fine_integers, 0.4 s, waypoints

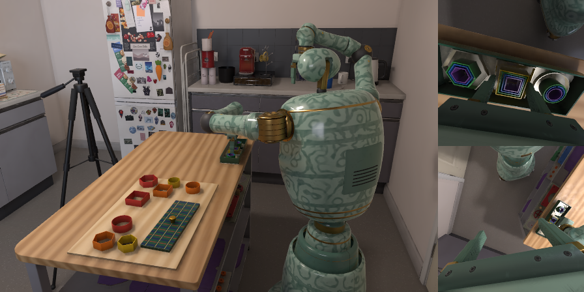R 387 -140 394, 0 0 -100, 0 100 0, 110. L 583 128 27, 1 1 -100, -76 65 0, 62. Base. Camera -877 953 695, 83 -42 -36, -46 -89 -2
38735,-14017,39383,2,-31371,-41,11000,58267,12782,2740,-13129,28444,56,6205,0,0,0

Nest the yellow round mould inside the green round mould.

38734,-13992,39400,2,-31373,-39,11000,57884,13465,5562,-12697,28655,60,5812,-1,-7,-1
